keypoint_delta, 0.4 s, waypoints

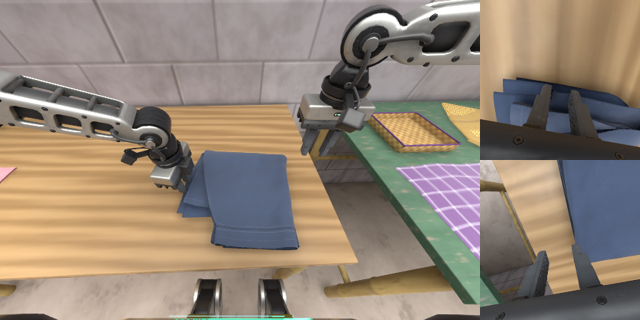R 171 258 265, 0 100 0, -100 0 4, 33. L -161 390 258, 1 100 7, 14 -7 99, 24. Base. Head 0 48. Camera 1235, 0 74 67, 100 0 0

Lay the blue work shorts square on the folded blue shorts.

R500500500 L500501501500500497503500519 B500500500
